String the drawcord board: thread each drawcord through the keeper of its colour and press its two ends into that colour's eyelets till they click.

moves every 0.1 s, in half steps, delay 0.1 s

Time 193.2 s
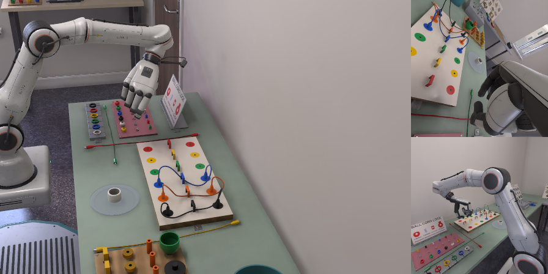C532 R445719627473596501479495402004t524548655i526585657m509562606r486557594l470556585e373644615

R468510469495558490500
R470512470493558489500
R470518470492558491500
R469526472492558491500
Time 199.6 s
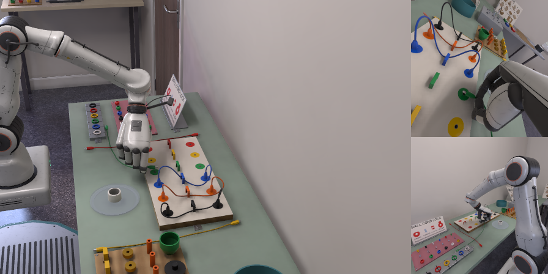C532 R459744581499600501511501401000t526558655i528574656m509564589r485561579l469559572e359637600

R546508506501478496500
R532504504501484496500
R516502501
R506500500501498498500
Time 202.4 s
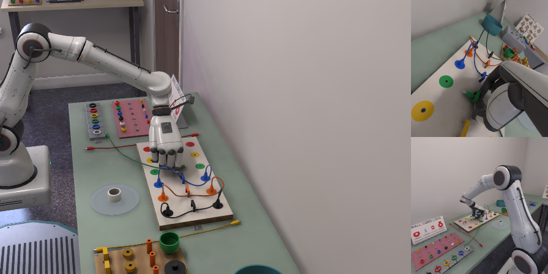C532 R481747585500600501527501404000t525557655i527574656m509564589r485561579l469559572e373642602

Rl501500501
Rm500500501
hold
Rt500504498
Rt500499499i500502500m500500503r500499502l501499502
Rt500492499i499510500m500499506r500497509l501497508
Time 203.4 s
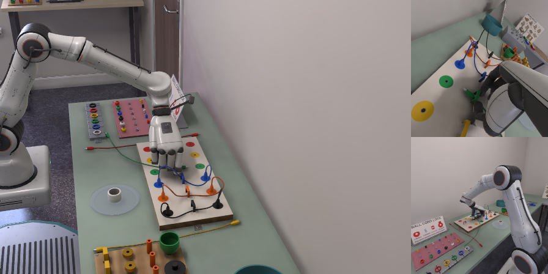C532 R481747585500600501527501404007t525547654i525587656m509562598r486558588l469556583e373642602

Rr500500503
R498496499m500500503r500500503
R498488499i500499500m500500502
R498478499r500499502
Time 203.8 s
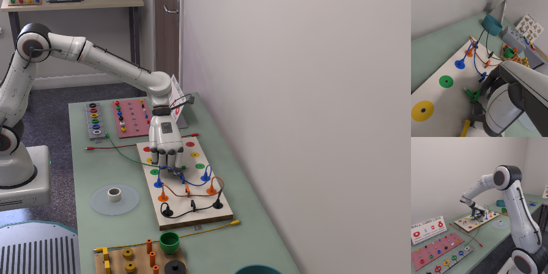C532 R481746585500600501527501404010t524545654i525589657m509562604r486558593l470555585e372642602

R499468502
R506466506499500504500
R522474515496500511500
R535488523495500517500
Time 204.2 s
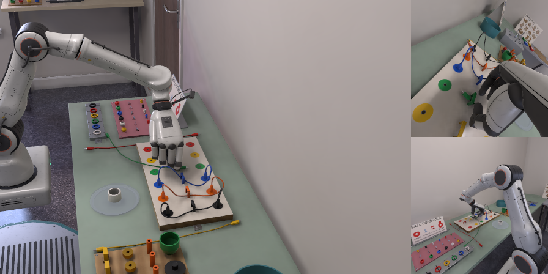C532 R481741586499600500527501404009t524545654i525589657m509561605r486557594l470555585e372642602

R535498523495498517500
R526502518496498513500
hold
R502498501
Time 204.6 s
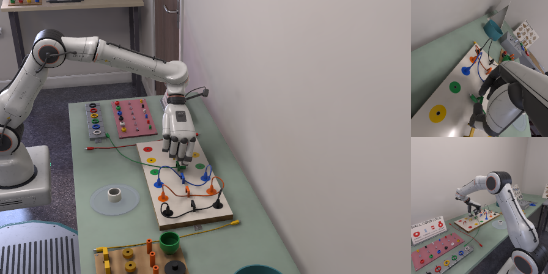C532 R488739590487599496527500404009t525545654i525589657m509561605r486557594l470555585e383649605

hold
hold
R498506493
R500514487
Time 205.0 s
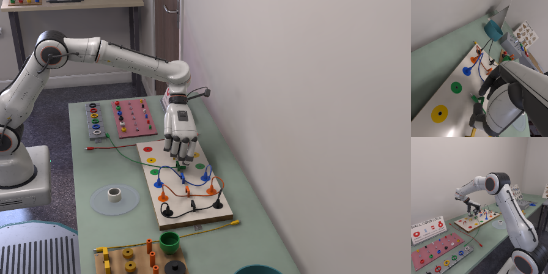C532 R488739590487599496527500404009t525545654i525589657m509561605r486557594l470555585e384649605

R499520483
R498522485
R497522491
R497518495
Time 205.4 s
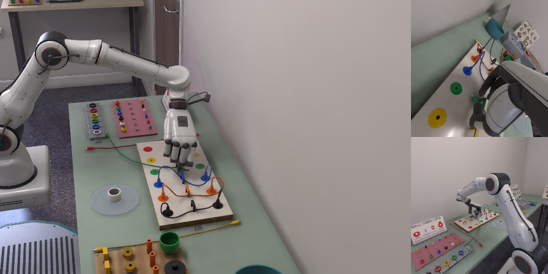C532 R488744587487599497527500404009t525545654i525589657m509561605r486557594l470555585e385650605

R498514499
R498510499
R498504499
hold
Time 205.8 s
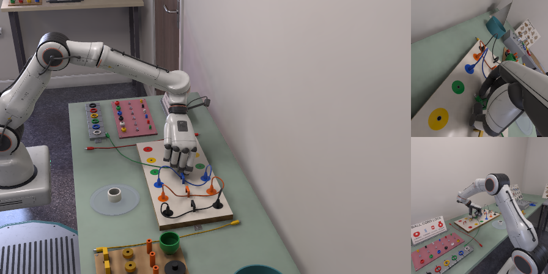C532 R488747587487599496527500404009t525545654i525588656m509561605r486557594l470555585e386650605

hold
Rt499504501i500496501
hold
R497502501t500504500i500496501
Rt500504499i500495500
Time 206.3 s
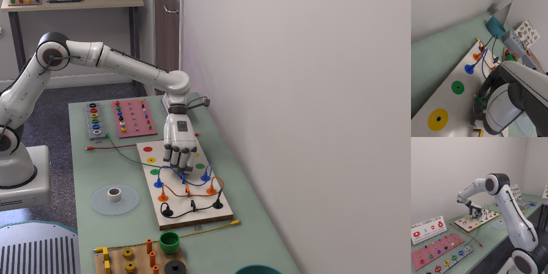C532 R488747587487599496527500404004t524549655i525585656m509561605r486557594l470555585e385650605

hold
Rt500503500i500495500
Rt500503500i500496501
Rt501500499i500499500
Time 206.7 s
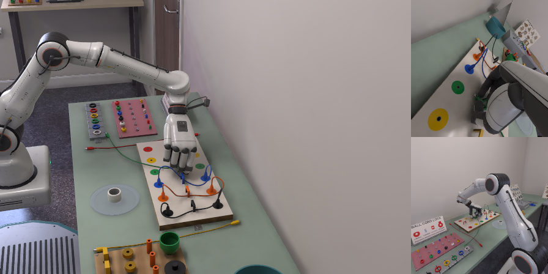C532 R488747587487599496527500404000t524551655i526581656m509561605r486557594l470555585e385650605

Rt501504497i501496498m500500496r500501496l500501497
Rt502508496i502493496m500499495r500500496l501500496
R501500503t501508496i501492496m500500495r500500496l501501496
R509496505t501509496i501492497m500500495r500500496l501501496
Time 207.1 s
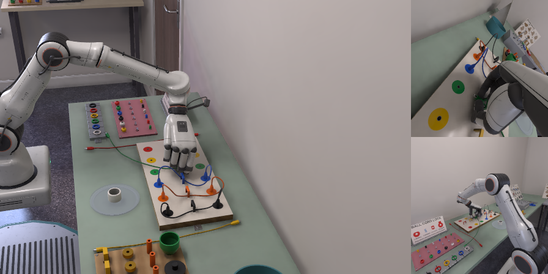C532 R488747587487599496527500404000t524552654i527580655m509561601r486557590l470556581e385650605

R522494511m500500495r500500496
R531492520500496500500t502509496m500500496r500501496l500501497
R538492533500488500500t502506497i501495498m500500496r500501496l500501497
R542492547500480500500t501505498i500496499m500500496r500501496l500501497
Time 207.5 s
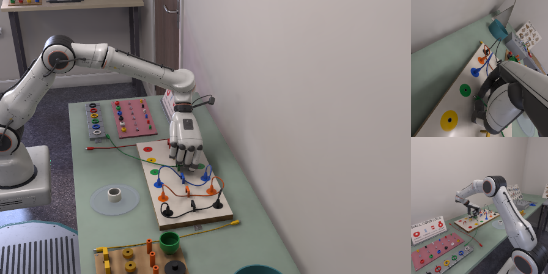C532 R495746592487599496531500405000t524552654i526579655m509561595r486558585l470557576e390654607

R545494558501476498500t501504499i500498500m500500496r500501496l500501497
R546494562501474498500i500497499m500501497l500501497
R544496560501474496500t502505498i501496498m500502498r499502498l500501498
R543502557504476493500i501495497m500502498r499502498l500501499
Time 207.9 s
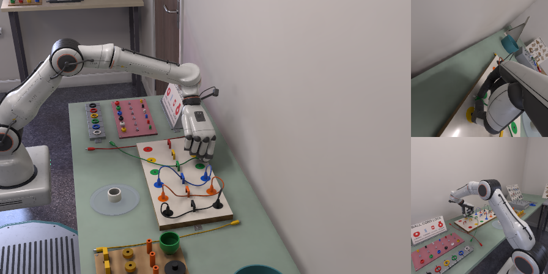C532 R505745605488599493549500413000t524553654i526580656m509563590r486559581l469559573e394658611

R541506550507478492500t502507497i501494497
R539510543508480488500i501493496r500501499
R538512539511480485500t502509496i502492496
R537516537514482483500
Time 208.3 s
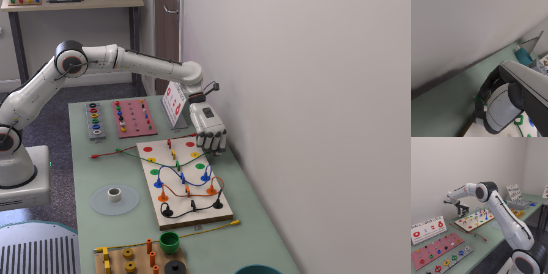C532 R515748615496600497562500422000t524553654i526579656m509564589r486561580l469560572e396660613

R530516530514486483500t502510496i502491496
R523514522513488485500
R513508512509492490500
hold
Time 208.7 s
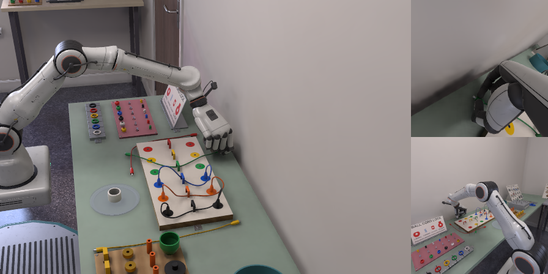C532 R521751621504600504569500428000t524554654i527579657m509564589r486561580l469560572e395659613

Rt502508497i501492496
Rt501505498i500495497
Rt501504498i500496498
Rt500502499i500498499
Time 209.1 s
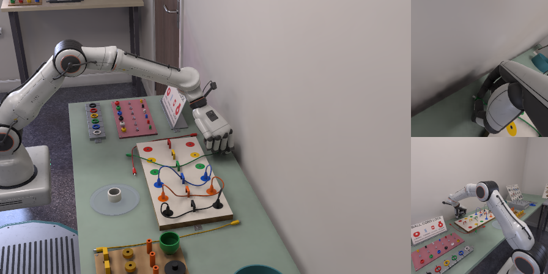C532 R521751621505600505569500428000t524553654i526580657m509564589r486561580l469560572e395659613

Rt500501500i501500500
Rt500499500i501501500
Rt500498500i500502500
R500498500t500497500i500502500
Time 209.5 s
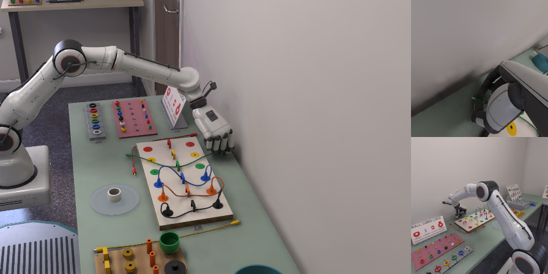C532 R521751621505600505569500428000t524552655i527581657m509564589r486561580l469560572e395659613

Rt500497500i499503500m500500501r500500501l500500501
Rt500492500i499508500m500499507r500497504l500500504
Rm500497510r500497508l501497507
Ri499505500m500498511r500499506l501497508
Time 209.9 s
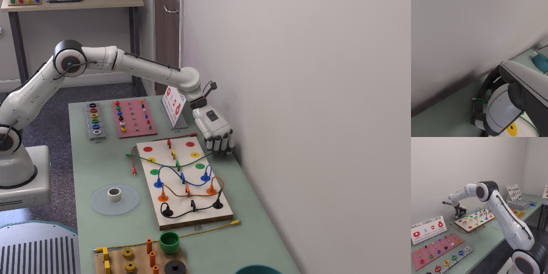C532 R521751621505600505569500428007t524546655i526587657m509563594r486559583l468559575e395659613

Rm500500508r500499503
Rm500501505r500500503
Rm500501503l501500502
R497498497504500495500r500500503l501500502
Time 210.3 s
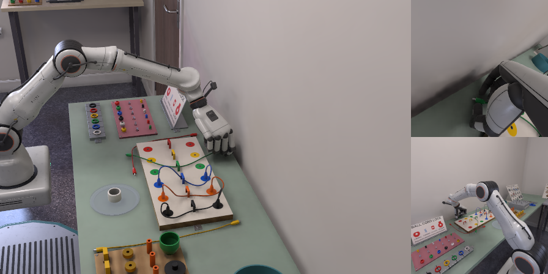C532 R521751621505600505569500428012t524543655i525590657m509562604r486558589l469556582e395659613

R494500494510500488500r500500503
R490502491515500486500m500500501r500500503l500499502
R490506491515500484500r500500503
R492506493512500487500
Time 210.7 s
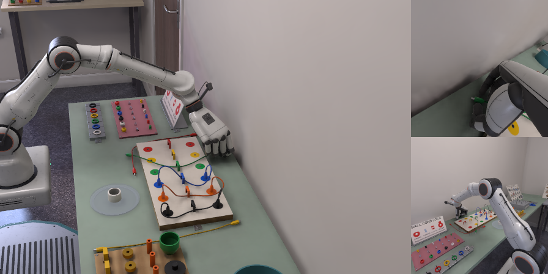C532 R521752620513598513569500428012t524543655i525590657m509562605r486557593l469556584e391655611

Rl501500500
hold
hold
Rt500503500i500497500
Rt500505500i500495500
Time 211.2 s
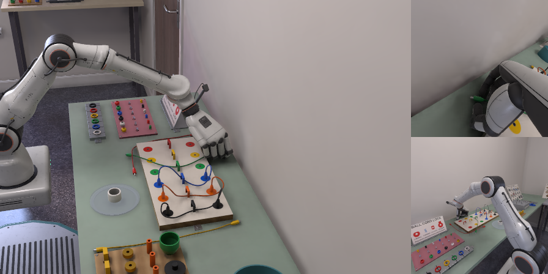C532 R520752620517597517569500428011t524544655i525590657m509562605r486557594l470555585e389653609

Ri500495500
Rt500503500i500495500
Rt500502500i500495500
Rt500502500i501494500
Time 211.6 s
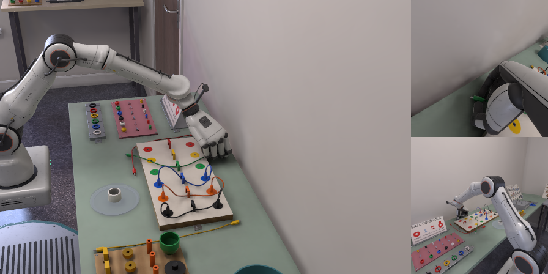C532 R520752620517597517569500428003t524549655i525583657m509562605r486557594l470555585e389653609

Rt500503500i501494500
Rt500504500i501494500
Rt501502499i501497498r500500499
Rt501508495i501492494m500500496r500500496l500500497
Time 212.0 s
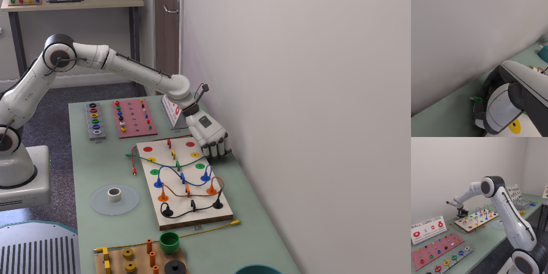C532 R520752620517597517569500428000t524550655i526579658m509562605r486557594l470555585e389653609

Rt502513493i502488492m500499495l501500496
Rt502514493i502487492m500500495r500500496
Rt502514494i503487493m500500495r500500496l501501496
R498490499m500500496r500500496
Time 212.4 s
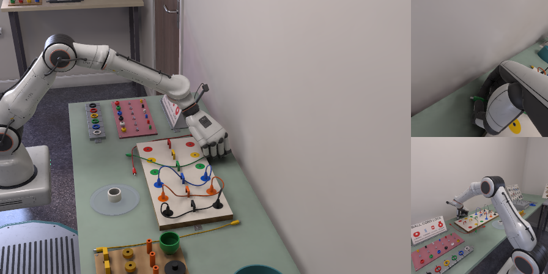C532 R520752620517597517569500428000t524551653i526578656m509562599r486557588l470556580e389653609

R498482499m500500496r500501496l501501497
R497472497500496500500m500500496r499501496l500501497
R495468494497490503500i501486493m500500496r499501496l500501497
R493466487489478509500m500500496r499501496l500501497
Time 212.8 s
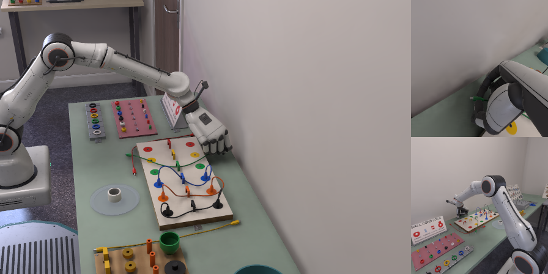C532 R520748620517597517571500429000t524552654i528579656m509562594r486558584l470557576e388652608

R489470480483468514500
R487476475479460514500m500501497r500502498l500501498
R485478474475454513500
R484478476473452513500m500502498r500502498
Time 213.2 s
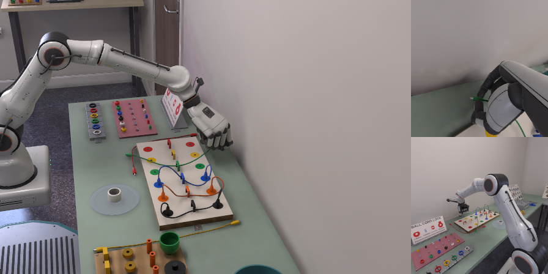C532 R517743615504600505587499450000t524551654i526578657m509562590r486559581l469559573e386650606

R485478474472452510500
R484480472469454507500
R481482473467456504500
R479486474464458501500
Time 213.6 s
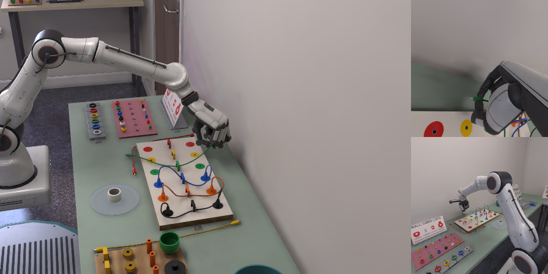C532 R513738607500598478599497489000t524551654i526578657m509564589r486561580l469559573e381647604

R479492473461462498500
R477496472458466495500
R477498472458470493500
R482502476464478493500
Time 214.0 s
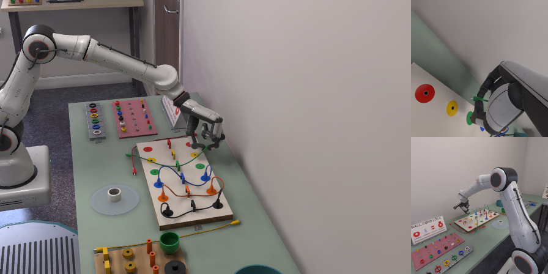C532 R509736599513586450598495517000t524551654i526578657m509564589r486561579l469559573e374643604

R486504479473486494500
R486504483475488492500
R486502483475488492500
R486502483477488493500
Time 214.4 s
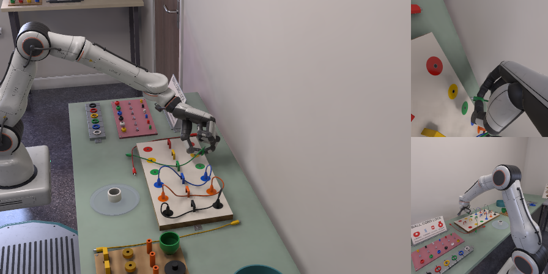C532 R507737595523573436596495529000t524551654i526578657m509564589r486561579l469559573e371642604

R488504484477488493500
R488506484478488491500
R488506486480490492500
R491508489487492494500
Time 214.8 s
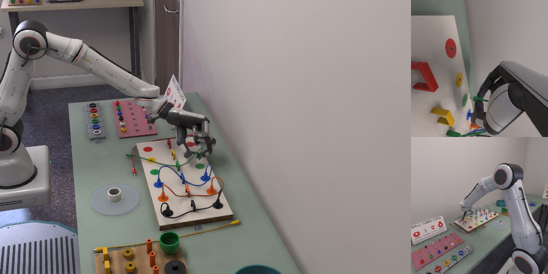C532 R506737591533562428593494537000t524551654i526578657m509564589r486561579l469559573e369641604

R495510494493496496500
R497506497
R498502499
hold
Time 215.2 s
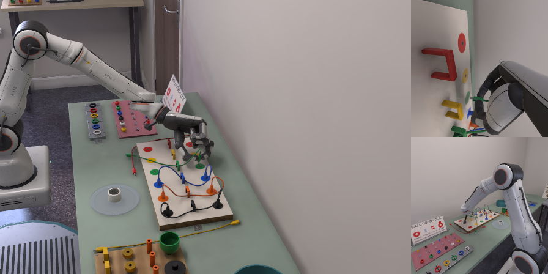C532 R505739590536557426592494540000t524551654i526578657m509564589r486561579l469559573e369641604

hold
R499502497
R499504496499500502500
R501506496
R504506495
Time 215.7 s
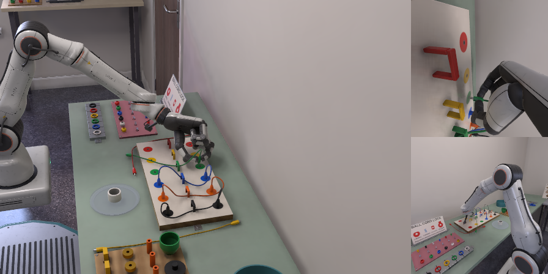C532 R505740590535557426592495540000t524551654i526578657m509564589r486561579l469559573e370641604

R504504495
R504500495
R504500495
R504502495
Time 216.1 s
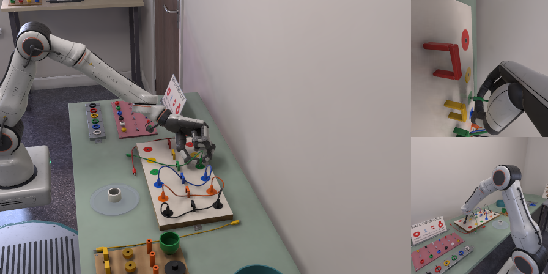C532 R507741589535557426592495540000t524551654i526579657m509564589r486561579l469559573e372642604

R503502497
hold
R498502499
R495502503
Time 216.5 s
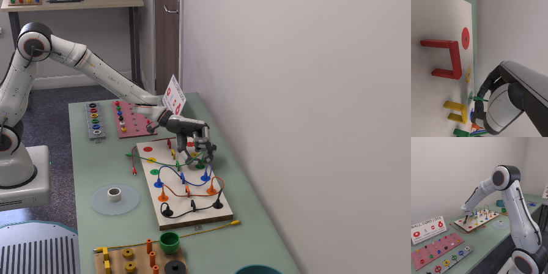C532 R507742588535558426592495540000t524551653i526578657m509564589r486561579l469559573e372642604

hold
R493500502
hold
hold
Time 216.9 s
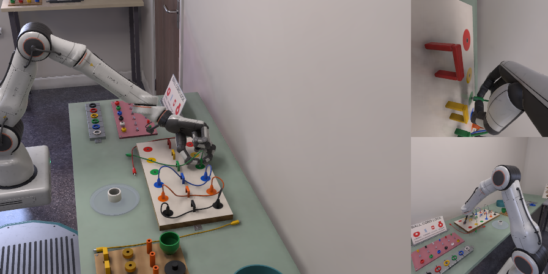C532 R506742589535557426592494540000t524552654i526579657m509564589r486561579l469559573e372642604

hold
R496502501t504520490i504480487m500500501r499501500
R494504500t505524488i505476484
R492508500t505525487i506475483
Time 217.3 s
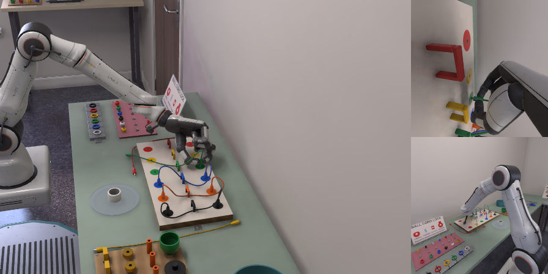C532 R506742589535557426592494540000t524552653i526579657m509564589r486561580l469559573e372642604

R492512500
R492516498
R492520498i506474483
R490522497
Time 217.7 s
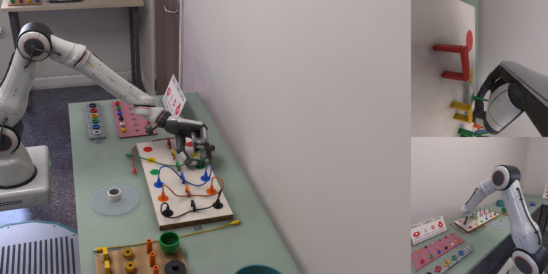C532 R506744589536557426592494540000t525553653i526579657m509564589r485561580l469559573e373643604

R490520497
R490522499
R490524499t504524487
R489522501
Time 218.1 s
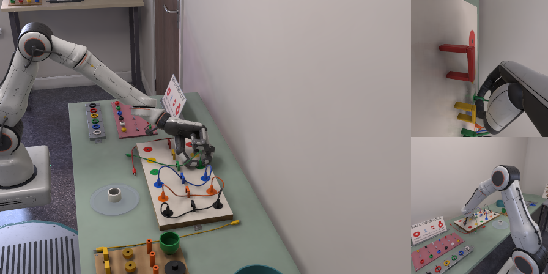C532 R506744589536557426592493539000t523553653i526579657m509564589r485561580l469559573e373643604

hold
R490520499
R490520497
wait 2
R494508498499500502500t503512495i503486493
R496498499500500500500t500499500i500499500
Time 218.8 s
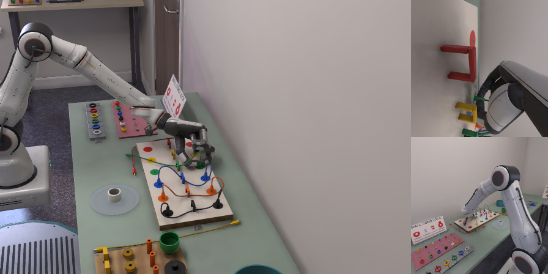C532 R506744589536558427592493539000t523553653i526579657m509564589r485561580l469559573e373643604

R498496499i500501500
Rt499499499
Rt500499499i500501499
Rt500498499i500502499
Rt501491502i499509499m500498506r500497504l500499502
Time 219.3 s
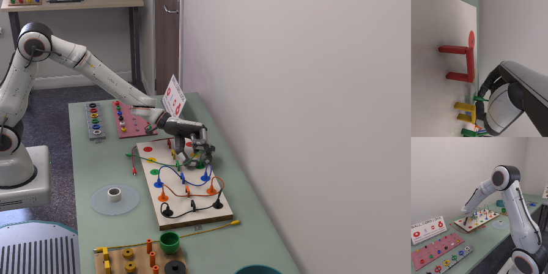C532 R506744589536558427592493539002t523550653i526583657m509564589r485561580l469559573e372643604

Rt501491501i499509499m500499508r501496505l501497508
Rt501495501i499505500m500500508r500498510l500499506
Rt501500500m499500508r500499507l501499503
R498496499m499499507r500500506l501500502
